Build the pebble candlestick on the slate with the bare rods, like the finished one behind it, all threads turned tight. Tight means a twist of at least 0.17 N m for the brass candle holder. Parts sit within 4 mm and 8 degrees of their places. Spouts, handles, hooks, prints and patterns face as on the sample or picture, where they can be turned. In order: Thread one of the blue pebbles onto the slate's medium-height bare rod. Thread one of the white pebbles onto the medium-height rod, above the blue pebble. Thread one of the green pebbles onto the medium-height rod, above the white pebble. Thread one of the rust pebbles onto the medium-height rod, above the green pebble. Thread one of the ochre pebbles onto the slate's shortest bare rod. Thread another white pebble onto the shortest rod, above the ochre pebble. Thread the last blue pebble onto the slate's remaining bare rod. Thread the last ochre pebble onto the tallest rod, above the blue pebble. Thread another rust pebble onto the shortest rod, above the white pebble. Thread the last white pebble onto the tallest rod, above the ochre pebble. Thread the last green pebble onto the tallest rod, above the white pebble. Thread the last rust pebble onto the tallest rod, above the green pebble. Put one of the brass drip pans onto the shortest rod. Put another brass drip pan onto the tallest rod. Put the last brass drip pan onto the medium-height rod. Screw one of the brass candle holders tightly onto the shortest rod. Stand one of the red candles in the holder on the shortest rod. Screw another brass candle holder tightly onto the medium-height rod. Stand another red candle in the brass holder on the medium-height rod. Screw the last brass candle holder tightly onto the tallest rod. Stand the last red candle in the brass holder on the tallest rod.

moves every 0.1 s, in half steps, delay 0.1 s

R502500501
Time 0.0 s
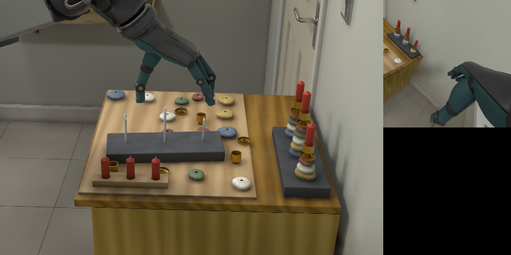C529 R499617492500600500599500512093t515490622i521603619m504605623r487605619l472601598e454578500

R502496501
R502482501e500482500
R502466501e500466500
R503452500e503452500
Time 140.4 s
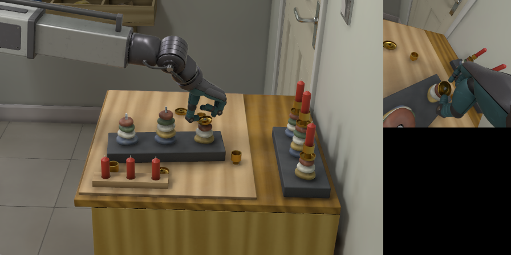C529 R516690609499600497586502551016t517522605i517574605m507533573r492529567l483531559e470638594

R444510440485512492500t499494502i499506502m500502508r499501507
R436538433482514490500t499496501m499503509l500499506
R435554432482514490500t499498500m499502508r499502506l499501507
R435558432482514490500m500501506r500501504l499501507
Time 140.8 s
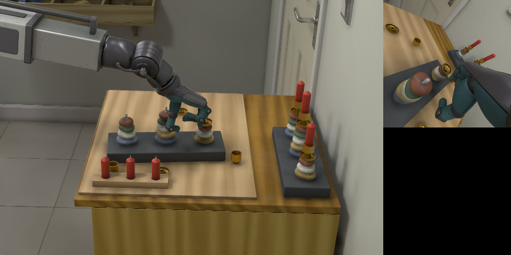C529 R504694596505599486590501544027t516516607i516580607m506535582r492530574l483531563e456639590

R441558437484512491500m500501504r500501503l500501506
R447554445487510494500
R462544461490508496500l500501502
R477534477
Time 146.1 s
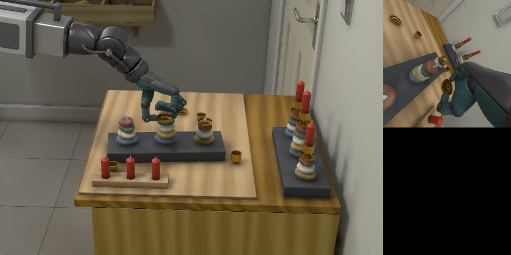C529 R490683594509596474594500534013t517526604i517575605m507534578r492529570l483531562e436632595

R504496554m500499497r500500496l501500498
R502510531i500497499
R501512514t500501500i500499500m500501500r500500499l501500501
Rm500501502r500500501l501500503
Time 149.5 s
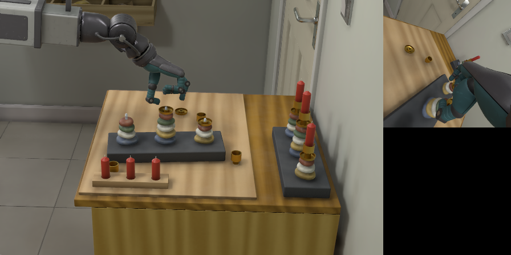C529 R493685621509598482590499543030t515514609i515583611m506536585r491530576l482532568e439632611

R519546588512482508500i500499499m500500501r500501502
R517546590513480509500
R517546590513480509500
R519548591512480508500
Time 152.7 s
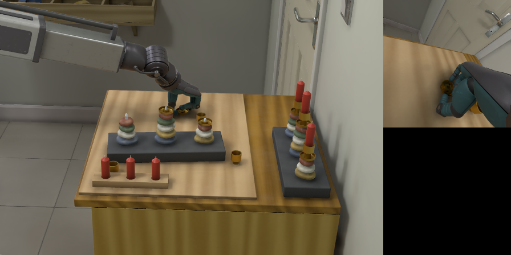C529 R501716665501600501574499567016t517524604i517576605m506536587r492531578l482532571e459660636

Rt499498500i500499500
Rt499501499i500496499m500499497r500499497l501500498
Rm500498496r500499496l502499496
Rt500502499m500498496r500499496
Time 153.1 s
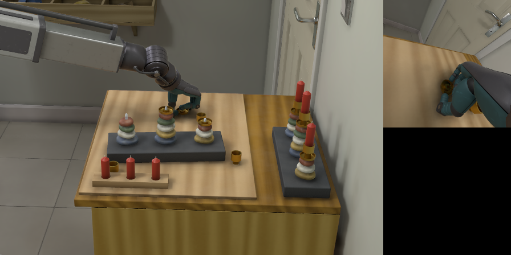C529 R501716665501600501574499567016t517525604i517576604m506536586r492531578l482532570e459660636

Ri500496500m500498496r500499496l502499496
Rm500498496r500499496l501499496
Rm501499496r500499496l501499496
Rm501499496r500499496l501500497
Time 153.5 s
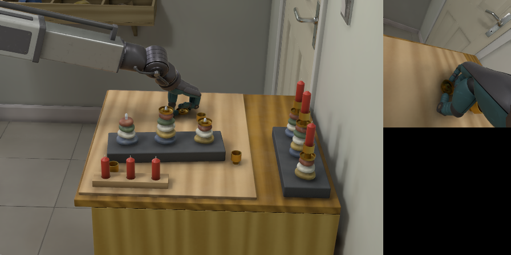C529 R501716665501600501574499567013t517526604i517575604m506533581r492530573l483531564e459660636

R498498496m500499496r500499496l501500498
R497486495499498502500m500500497r500499496l501501498
R492470485t501503499m500500497r500500496
R482456466500498500500i501496499l500501499
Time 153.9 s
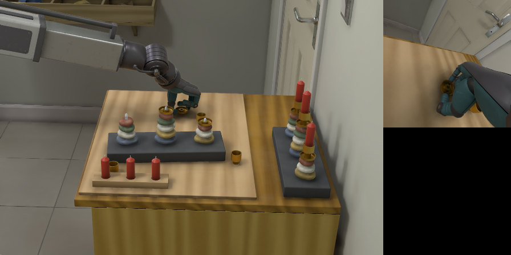C529 R500714664500600500574500567013t517525604i517574605m507532575r492529568l483531560e459659636

R469448444500496500500m500500498r500500497
R460446428
R455448418500494500500
R452450415502494501500
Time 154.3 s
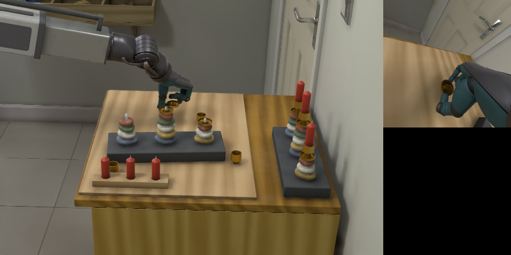C529 R493704652501600500573500569013t518525604i517574605m507532573r492529566l483531559e453650627

R450454414500494503500
R450454414499494502500
R452454412499492502500
R450454411500492500500
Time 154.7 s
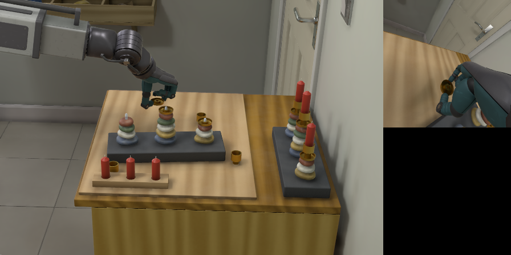C529 R483694634501600500569499572013t518525604i517574605m507532573r492529566l483531559e443641611

R452454412500494500500
R452456412500494503500
R453462414500494503500
R455476418
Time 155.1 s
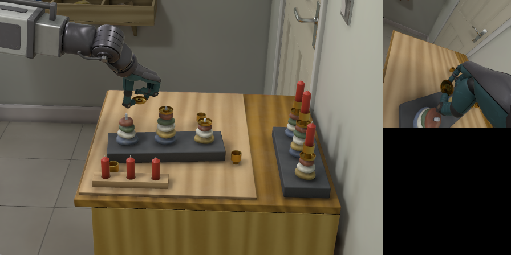C529 R472684616501600501566499575013t518525604i517574605m507532573r492529566l483531559e433633596

R465496437499498502500
R482520466499498502500
R498526487
R503516497
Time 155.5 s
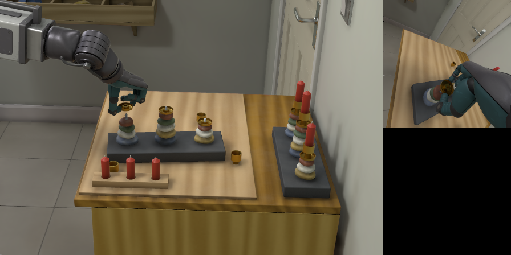C529 R466685605501600501564499577013t518525604i517574605m507532573r492529566l483531559e426632585

hold
hold
hold
R503502500500500497500
R503506500
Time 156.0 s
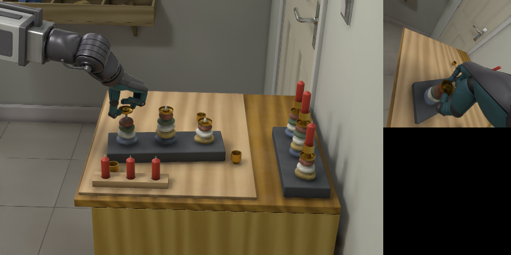C529 R466686605500600500564500577013t518525604i517574605m507532573r492529566l483531559e426633585

R503508500500500497500
R503506500
R501506498
R501506498
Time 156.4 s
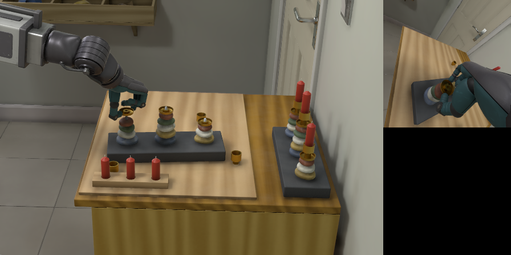C529 R467687605502600500564498577013t518525604i517574605m507532573r492529566l483531559e426635585

R501506498
R502506501
hold
hold
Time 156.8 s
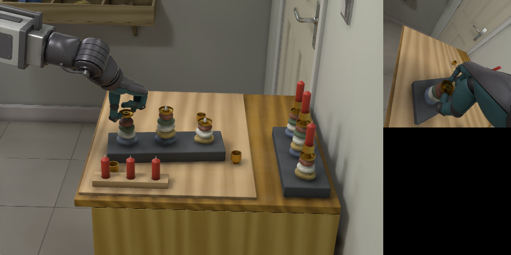C529 R467689605502600500564498577013t518525604i517574605m507532573r492529566l483531559e426635585

R501500498
hold
R501502498
R501510498
R501516498
R502514501
hold
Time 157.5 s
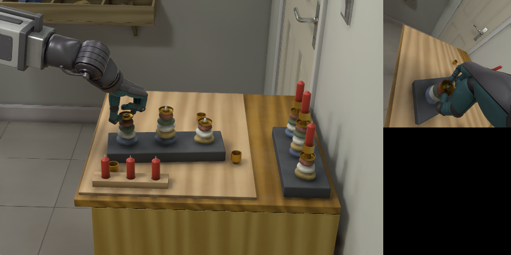C529 R466690605502600500564498577013t518525604i517574605m507532573r492529566l483531559e426637585

hold
hold
R501498498t500502500i500498499
Rt500499500i500499500r500500501l501500500
R501496498i500501500r500500501l500500501
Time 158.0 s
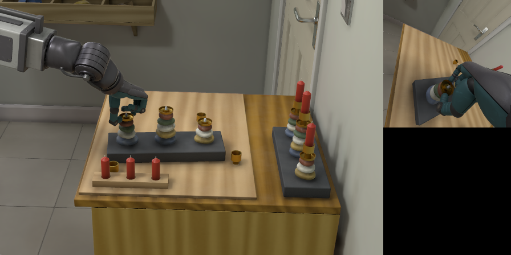C529 R467691605502600500564498577013t518525604i517574605m507532573r492529566l483531559e426638585

R501494498r500500499l499500500
R501480498t500499500i500502500r500500499l499500500
R503464500l501500500
R503456500t499494503i499505502m500501506r500500503l501500504
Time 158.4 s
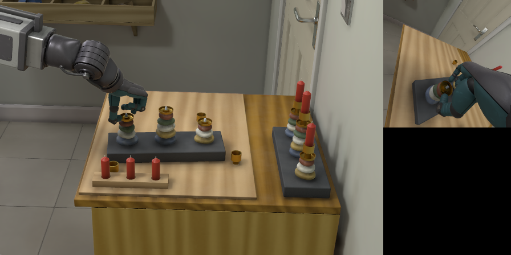C529 R466690605502600500564498577015t518524604i517575605m507532573r492529567l482531559e426636585

R503460500t498491504i498507505m500502509r500500505l500501505
R500476500i499505503m499503509r499502508l500501508
Rm499503507r499502506l500501505
Rm500502505r499502505
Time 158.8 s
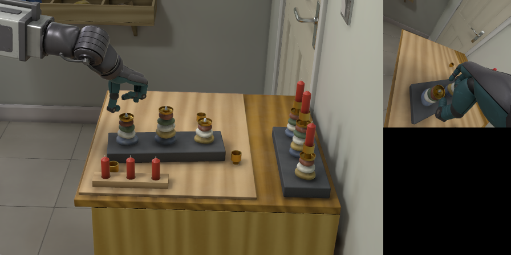C529 R467681605502600500564498577027t516515608i516582609m507534581r492529572l482532564e426630585

Rm500501503l500501502
Rr500501502l500500504
Rl500500504
Rt500499500i500501501m500501501l500500502
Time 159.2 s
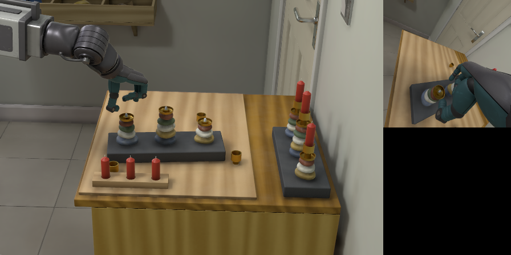C529 R466681605502600500564498577030t516514608i516582609m506536586r491531578l482532569e426630585

Rt500495505i501506506m499506511
Rt502488511i503514511m498522528
Rt500482512i506518509m499551534l500500501
Rt497482508i506511504m501559523
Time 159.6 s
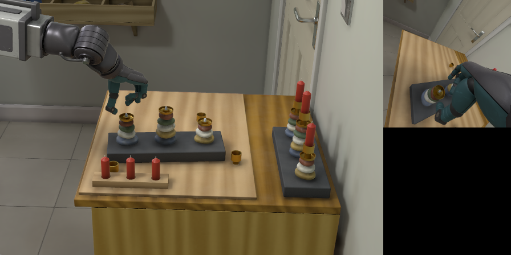C529 R466681605502600500564498577051t517505617i518593618m505550608r491532578l482532570e426630585

Rt500489503i505504501
Rt502494501i503503500m502522500
Rt500498500i501503499
hold
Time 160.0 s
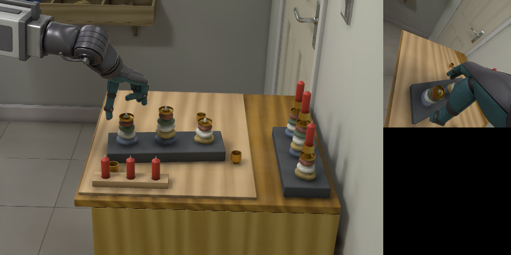C529 R466681605502600500564498577093t517490622i524602620m506604623r491532578l482532570e426630585

R504490498t498505500i500497501m500496500
R506474500t499508500i500493502m500492500
R525470495t500510500i500491503m500490500
R558482492t500510500i500490503m500490500
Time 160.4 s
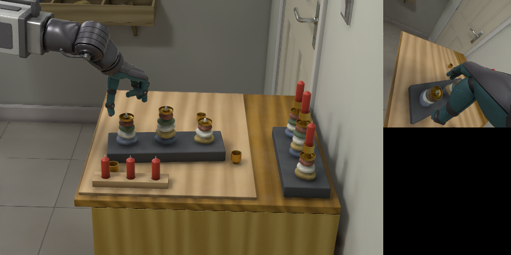C529 R467679605502600500564498577090t515495622i524600620m507601623r491532578l482532570e426628585

R587500489502502501500t500511500i500491502m500490500
R601514488t500511500i500491501m500490500
R605522486500502500500t500509500i500490501m500489500
R605526486500502500500t500507500i500490500m500489500
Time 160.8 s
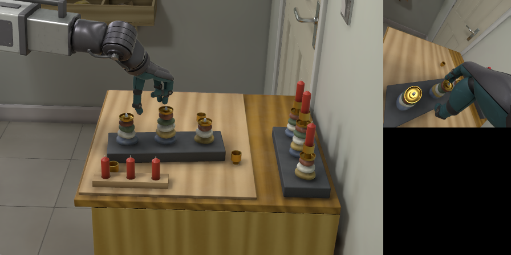C529 R482677603501600501565499576065t515508622i524587623m507588623r491532578l482532570e441627583

R604526487500502500500t500505500i500491500m500489500
R603526486500504500500t500505500i500493500m500495500
R603524486t500506500i500499500m500497500
R603524486498502499500t500506500i500498500
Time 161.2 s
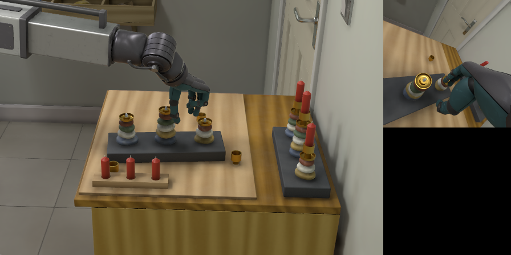C529 R504683601500600501566499575044t515516622i524576623m506575623r491532578l482532570e463631581

R603528486498502499500t500500499i500496499m500496499r500499499l501500500
R603534486500504500500t500497500i500498500m500499500l500501500
R591542487t500499500
R573550489t500502500i499500500m500500499
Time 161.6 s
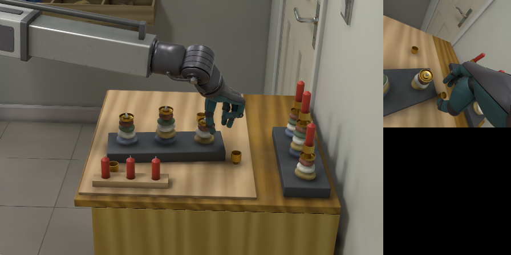C529 R528690598500600501567500574040t515518622i524573623m506573623r492531578l482532570e484637578

R549552492498502499500t500503500i500500499m500501500
R524546497
R506530500i500501500
R498514499t500501500
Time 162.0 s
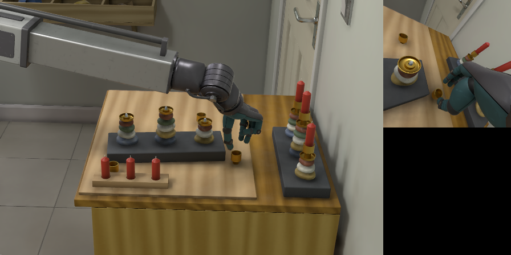C529 R537699597500600500568500573038t515521622i524573622m507574623r492531578l482533570e496646577

R497504500
hold
hold
hold
R501512498
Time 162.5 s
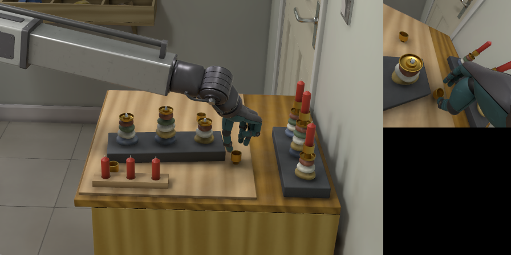C529 R536700597500600500568500573037t515521622i523574623m507574623r492531578l482533570e495647577

R501524498
R501530498
R500526500
R500520500
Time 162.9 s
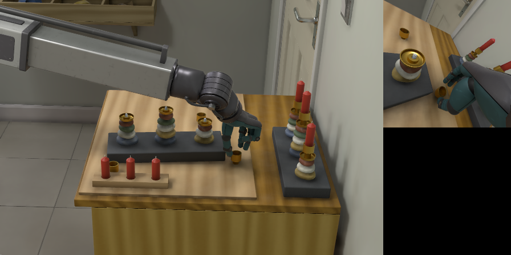C529 R536704597500600500568500573037t515521622i523574623m507574623r492531578l482533570e495651577

R500516500
hold
hold
hold
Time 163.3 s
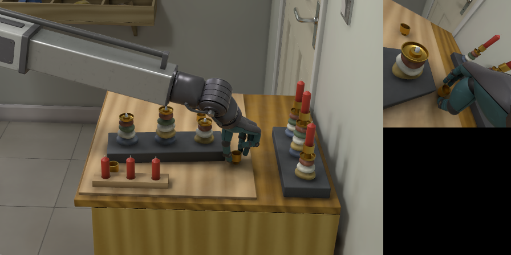C529 R536708597500600500568500573037t515521622i523574623m507574623r492531578l482533570e495654577

hold
Rt500502500i500499500m500497500
Rt500505500i500496500m500494500
Rm500494500
Rt500505500i500496500m500494500
Rt500504500i500496500m500494500
